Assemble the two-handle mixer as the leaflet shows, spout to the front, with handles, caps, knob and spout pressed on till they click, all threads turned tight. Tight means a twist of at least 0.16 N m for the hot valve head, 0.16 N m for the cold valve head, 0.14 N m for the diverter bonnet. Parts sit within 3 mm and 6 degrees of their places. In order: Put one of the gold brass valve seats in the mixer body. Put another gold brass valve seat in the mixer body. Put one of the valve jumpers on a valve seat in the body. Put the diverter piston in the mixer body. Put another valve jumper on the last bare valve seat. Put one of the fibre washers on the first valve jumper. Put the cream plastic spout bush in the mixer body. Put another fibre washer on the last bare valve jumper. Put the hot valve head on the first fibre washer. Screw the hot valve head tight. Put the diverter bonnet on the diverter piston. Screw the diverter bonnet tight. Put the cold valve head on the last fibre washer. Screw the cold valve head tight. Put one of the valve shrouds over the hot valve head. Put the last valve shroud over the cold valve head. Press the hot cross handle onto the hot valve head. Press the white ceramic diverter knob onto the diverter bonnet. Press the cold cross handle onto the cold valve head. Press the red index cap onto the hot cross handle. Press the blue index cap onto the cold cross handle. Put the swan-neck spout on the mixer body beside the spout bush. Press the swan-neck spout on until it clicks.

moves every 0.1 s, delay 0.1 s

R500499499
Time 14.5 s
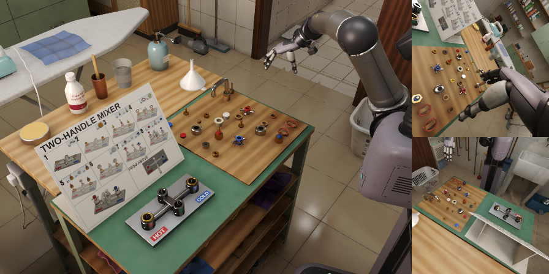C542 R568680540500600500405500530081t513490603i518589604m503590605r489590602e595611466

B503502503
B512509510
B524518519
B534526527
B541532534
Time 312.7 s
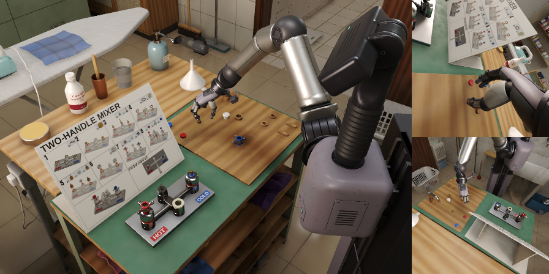C542 R504719527500600499400500496034t512516605i520563605m505563605r492534555e559621490

R539511560
R539514558
R538518554
R531521543
R524522531e511531521
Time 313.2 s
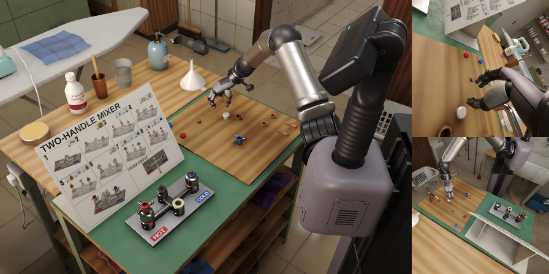C542 R519725550500600500400500497034t512516605i520563605m505563605r492534555e559632499

R514516517
R507509508
hold
hold
hold
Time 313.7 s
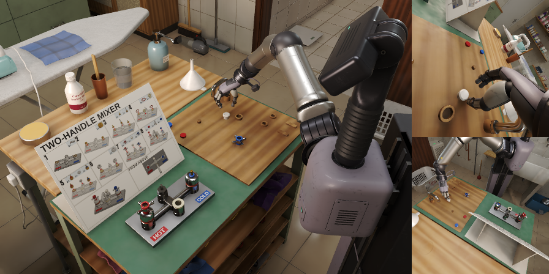C542 R524730556500600500400500497034t512516605i520563605m505563605r492534555e562640504

hold
R500510499
R500520499
R500527499
R500527499
R500522499
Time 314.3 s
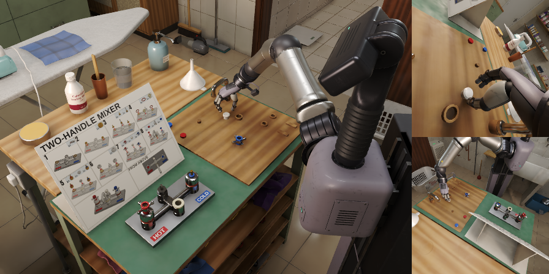C542 R524736556500600500400500497034t512516605i520563605m505563605r492534555e562643506

R500516499
hold
hold
hold
Rt500506500i500496500m500496500
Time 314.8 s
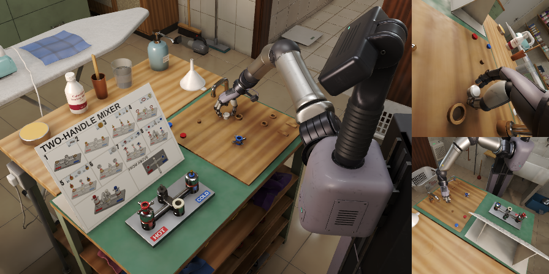C542 R524742556500600500400500497034t512516605i520563605m505563605r492534555e562648508

Rt500507500m500495500
Ri500496500m500495500
Rt500506500i500496500m500495500
Rt500500499i500496500m500499500
Ri500498501
Rt501510497i499497499m500495498r500500499
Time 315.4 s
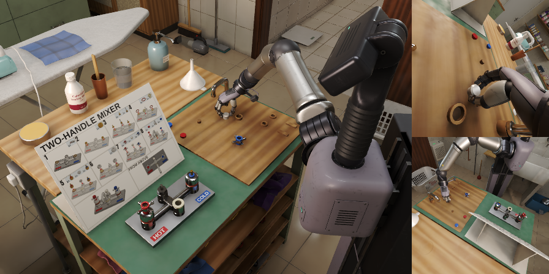C542 R523741556500600500400500497023t512522605i520558605m505558606r492534555e563648508

Rt502521494i498493498m500491497r500500497
hold
Rt502517495
Ri499492498m499491497r500500498
Rt501516495r500500498
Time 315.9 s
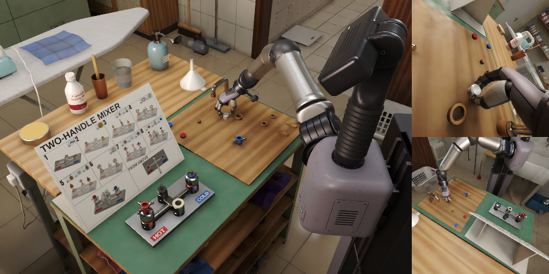C542 R523742556500600500400500497021t513524604i520558605m506558605r492534553e563648508

Rr500500498
hold
Rr500500498
R500497499
R499485497
R497471493r500501498e500478492
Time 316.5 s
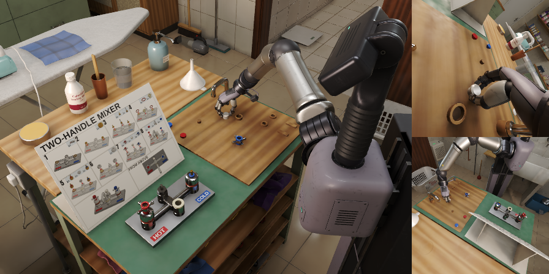C542 R523741556500600500400500497021t513524604i520558605m505557605r492534549e562648508

R491460480
R484456466
R478460453
R473466445t501518494i499490497m500490496r500501499
R471473440t501521493i499489497m500489496e486460464
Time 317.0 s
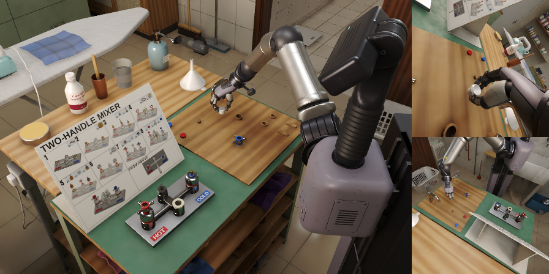C542 R518727546500600500400500497021t513524604i520558605m505557605r492535547e561634501

R470478437t502523491i499488496m500487495
R469482435r500501500e485469463
R468485434e484474463
R468487434i498489497m500488495
R468489433
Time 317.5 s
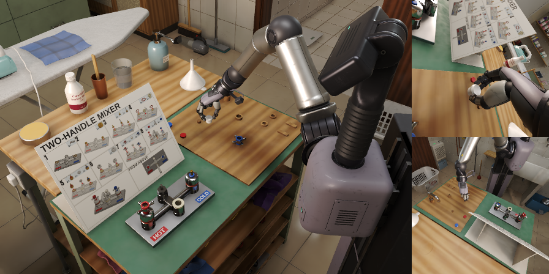C542 R505719521500600500400500497020t512524604i521557605m505557605r492536547e555619486

R469491433
R469492433e497487477
R469493433
R468494433e491492477
R468495433e483493467
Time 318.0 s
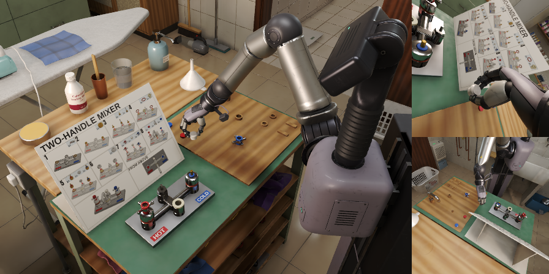C542 R494716498500600500400500497020t512524604i520557605m505557605r492536547e552613475

R468497433e477495460
R468498433
R468499433
R469500434
R470501436
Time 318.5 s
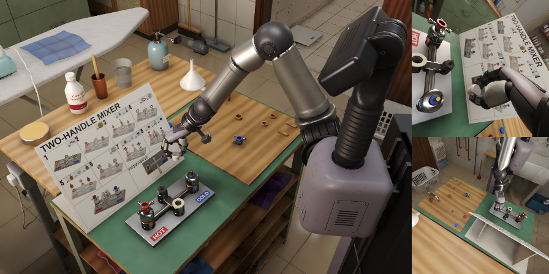C542 R479715470501600500400501497020t512524604i520557605m505557605r492536547e544611460

R474502444
R479503455
R488503472
R494502485
hold
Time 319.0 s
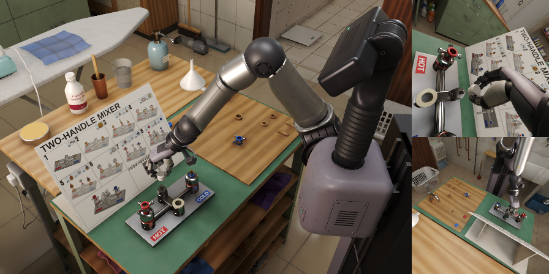C542 R470716451501600500400501497020t512524604i520557605m505557605r492536547e538613445

hold
hold
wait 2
R501501500
R501504500
R501506500
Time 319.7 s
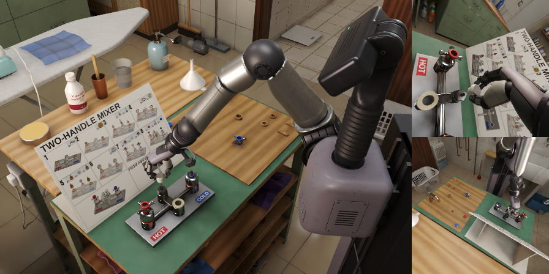C542 R470716451500600500400500497020t512524604i520557605m505557605r492536547e537613444

R501507500
R501506500500500501500
R501506500
R501507500
R500507499t504522492i498488496m499487495
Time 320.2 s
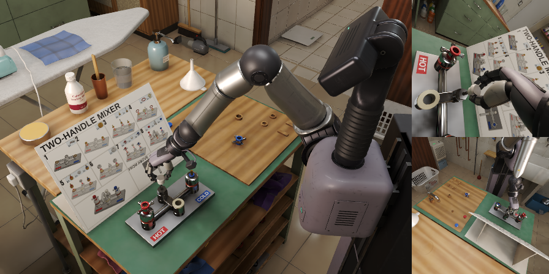C542 R470719451500600500400500497020t512524604i520557605m505557605r492536547e535615441

R500505499
R500504499
hold
R501502500
Rt501523491m500489495
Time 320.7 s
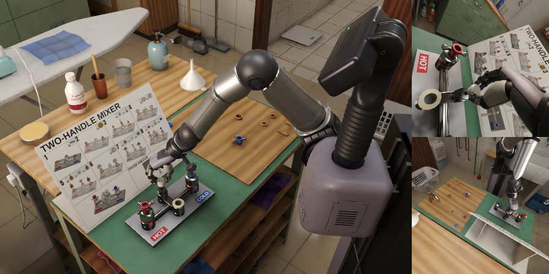C542 R470721451500600500400500497020t514524604i520557605m504556605r492536547e533617439

R501501500
R500501499
R500501499
R500501499
R501501499
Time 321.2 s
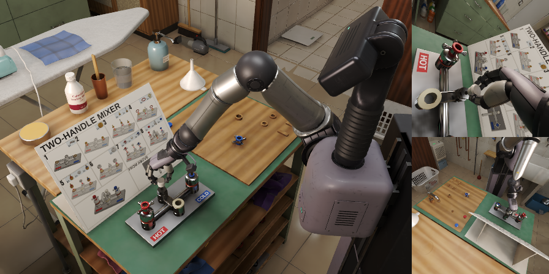C542 R470722451500600500400500497020t513524604i520557605m504556605r492536547e532617438

R501503499
R501504499
hold
hold
Rt501523492
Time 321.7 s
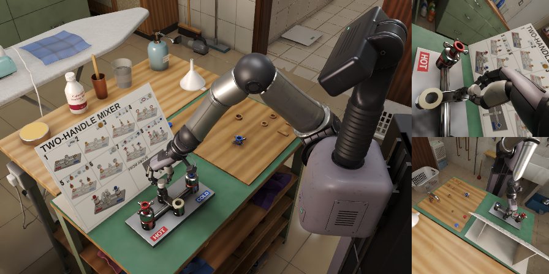C542 R470723451500600500400500497020t513524604i520557605m504556605r492536547e532618437

hold
hold
R500504499t502527489i498487496m500487494
R500508499t503532486i498484495m500484493
R500511499t504533485
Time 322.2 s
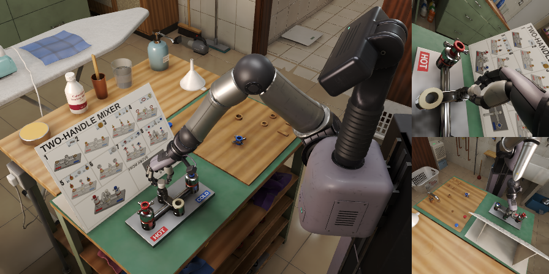C542 R470724451500600500400500497020t512524604i519557605m504556605r492536547e531619437

R501511500t504534484i498483494m500483493
R501511500
R501511500
hold
Rt506534483i498484495
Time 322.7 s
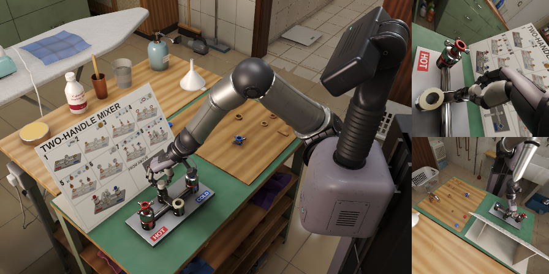C542 R470725451498600500400498497019t511524604i520556604m504556604r492536547e530620436

R501507501
R501504501
R501501500
R500499500
hold
hold
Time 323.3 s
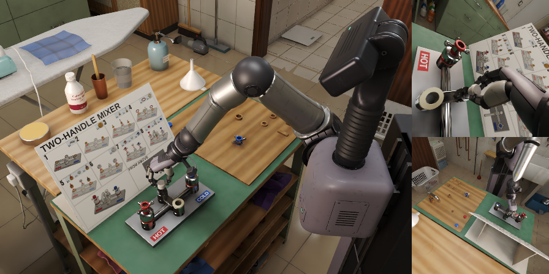C542 R470725451499600500400499497019t512525604i520557605m505557605r492536547e530620436

hold
hold
R501499500
R501498500
Re501499498
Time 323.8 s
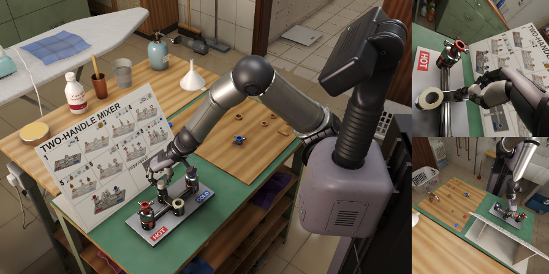C542 R470724451499600500400499497019t513525604i520557605m505557605r492536547e531619437

Rt503526489i498487496m500486494
Rt500509498i499495499m500495499
Rt500499500i500501500m500501500
Rt500498500i500502500m500502500
Rt500498500i500503500m500503500
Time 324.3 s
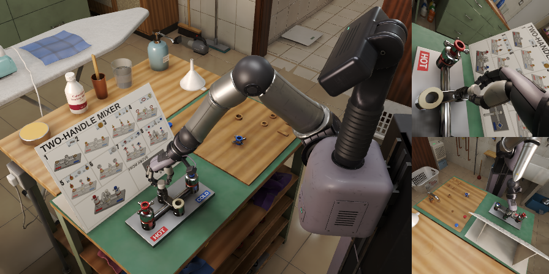C542 R470724451500600500400500497023t513523604i520559605m505558606r492536547e531619436

Rt500497500i500504500m500504500
hold
Rt500496500i500501500m500501500r500499501
Ri500498500r500499504
Ri500498500
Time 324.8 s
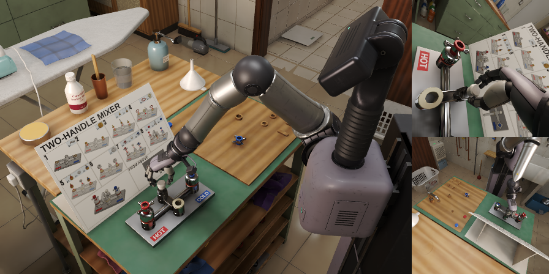C542 R470724451500600500400500497031t512519604i520562605m505562606r492536547e531619436

Rm501499500r500499505
Rr500499504
Rr500499504
Rr500499503
hold
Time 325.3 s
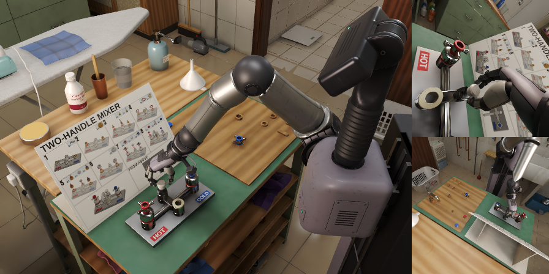C542 R470724451500600500400500497031t512518604i520561605m506561606r492534554e531619436

R501498500
R503489503
R507479510
R516476525500503500500
R525480541500505500500
R533486551500507500500
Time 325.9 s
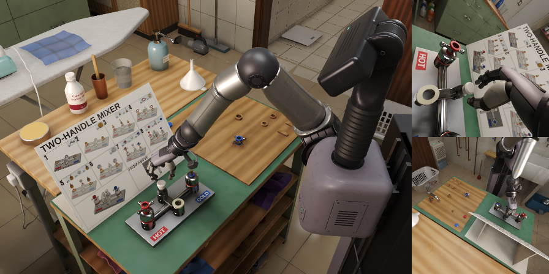C542 R472719454500600500400500497031t512518604i520561605m506561606r492534555e535615441

R537491556500508499500e519488529
R541495556500508499500e518490527
R543497556500508499500e518492528
R545499554500508500500e518494528
R547500553500509500500
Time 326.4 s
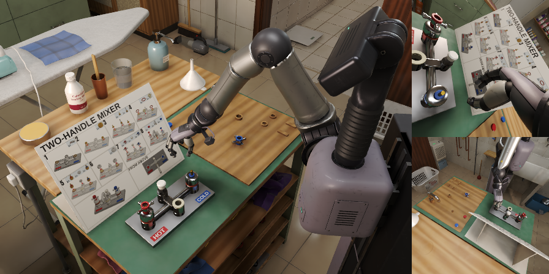C542 R484716474500600500400500506031t512518604i520561605m506561606r492534555e543610453

R548502551500509500500
R550503550500509499500
R551505548501508499500e509502523
R553507546501508499500e502505518
R554509544501508500500e493509516
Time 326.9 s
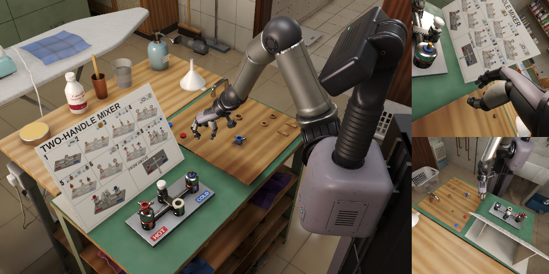C542 R505716497500600499402500519031t512518604i520561605m506561606r492534555e550609464

R554512543500509500500e491513519
R554516540500509499500e494516527
R552520537500508499500
R543523528501507499500
R531524519501506500500
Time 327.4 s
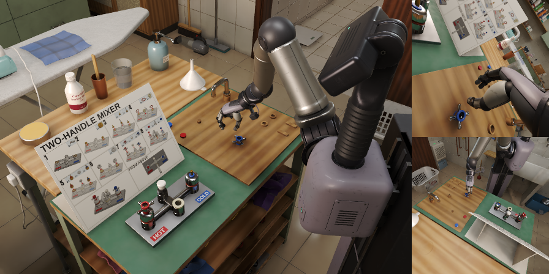C542 R526722514500600499405500530031t512518604i520561605m506561606r492534555e548614473

R518517510
R508510504
hold
hold
hold
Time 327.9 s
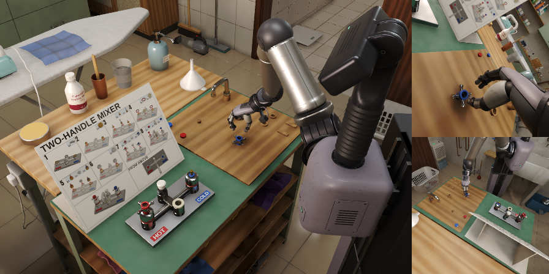C542 R534728519500600500406500535031t512518604i520561605m506561606r492534555e549619481

hold
R500510499
R500520499
R499527500500500499500
R499527500
R500522499
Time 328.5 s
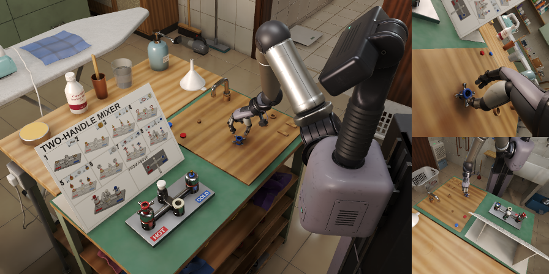C542 R534733519500600500406500535031t512518604i520561605m506561606r492534555e547622484

R500516498
hold
R500504499
hold
Rt500504500i500496500m500495500
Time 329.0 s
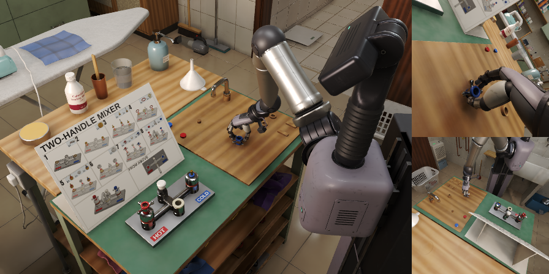C542 R534740519501600500406501535031t512518604i520561605m506561606r492534555e546627488

Rt500505500i500495500m500494500
Ri500495500m500494500
Rt500504500i500495500m500494500
Rt500499500i500495500m500499500
Rt500499500i500495500
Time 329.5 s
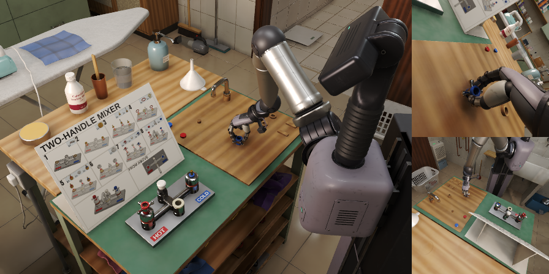C542 R534740519501600500406500535021t513521605i520555605m506555606r492534555e546627488

Rt500504499i500499499m500497498
Rt501513497i499497498m499493497r500500499
Rt502520494i499494497m499490496r500500497
Ri499493498
Rt501517495i499492498
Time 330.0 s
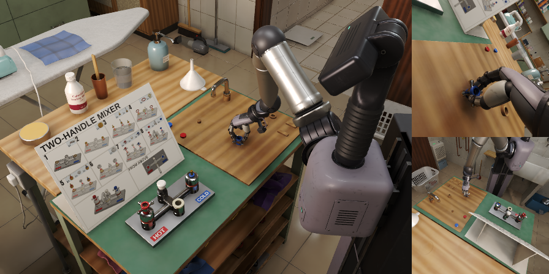C542 R534740519500600500406500535018t513523604i520554605m505554605r492534554e546627488

Rr500500498
Rr500500498
Rr500500498
hold
Rr500500498
hold
R500498499
R500486499r500501498
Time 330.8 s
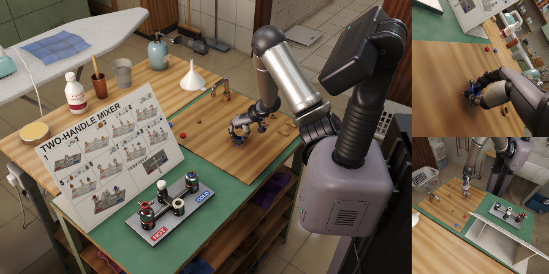C542 R534740519500600500406500535017t513523604i520553605m505553605r492534549e546627488

R498472498500499500500
R491457492500497500500
R483448486500494500500
R473447478500492500500t501518494i499491497m500490496r500501499
R466451471500491500500t501519494
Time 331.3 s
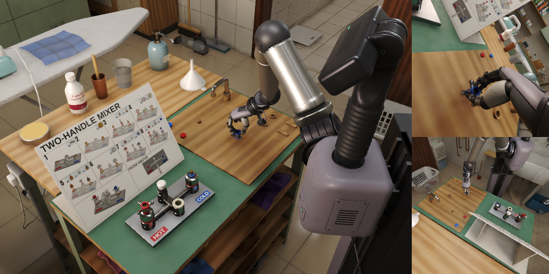C542 R531729517500600500405500533017t513523604i520553605m505553605r492535547e547619480

R460459463500491500500
R457466458500491500500i498491497r500501500e493483445
R456474453500491500500e487491443
R456480449500490500500e488495445
R458485445500490500500e493497449
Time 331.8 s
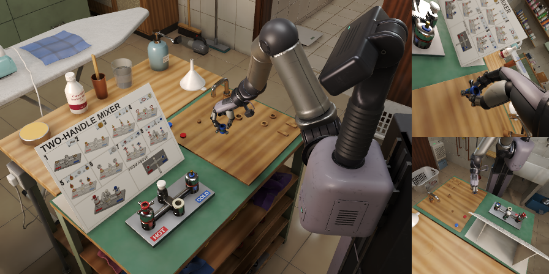C542 R518714506500600500402500522017t512523604i520553605m505553605r492536547e546609459

R461488443500490500500e498498453
R464492440499491501500e502498458
R467495438499491501500e505498464
R471500437500491500500e504500467
R475504439500491500500e504500475
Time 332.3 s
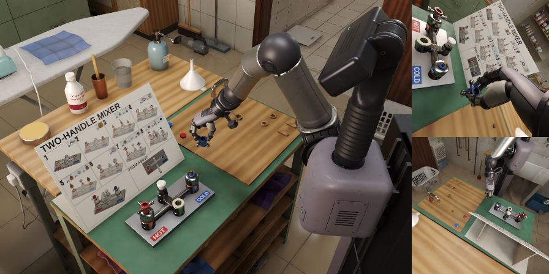C542 R501709484501600500400501509017t512523604i520553605m505553605r492536547e545608440

R481509448500491500500e502501487
R487511461500493500500e499501498
R493509476500495500500e498501503
hold
hold
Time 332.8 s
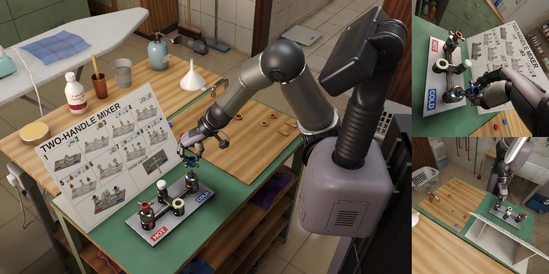C542 R492712463501600501400501498017t512523604i520553605m505553605r492536547e545608434

hold
hold
hold
R500501499
R500503499500500501500
R500505499
